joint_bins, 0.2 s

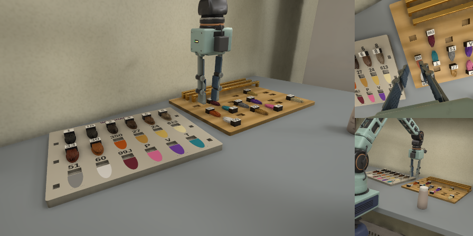R joints 0 36 -8 87 6 56 -1, 586 -46 78, 3 0 -100, -13 -99 -1, 36. Torso joints 352. Base. Camera 156 405 275, 73 -56 -40, -62 -78 -4

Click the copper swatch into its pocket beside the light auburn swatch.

133 136 128 121 128 127 121 67 128 128 128 128
